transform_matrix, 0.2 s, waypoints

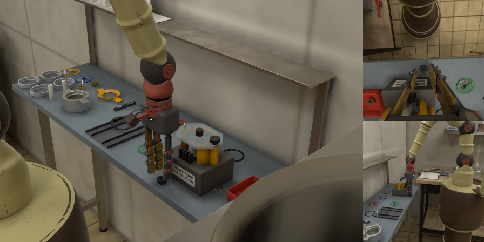R 428 -150 47, 0 0 -100, 36 93 0, 35. Camera -467 -687 748, 78 41 -48, 47 -88 0
matrix: -0.933 0.359 0.004 0.428 0.359 0.933 -0.004 -0.150 -0.005 -0.002 -1.000 0.047; gripper: 0.035

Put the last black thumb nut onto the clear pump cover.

matrix: -0.933 0.359 0.004 0.428 0.359 0.933 -0.004 -0.151 -0.005 -0.002 -1.000 0.034
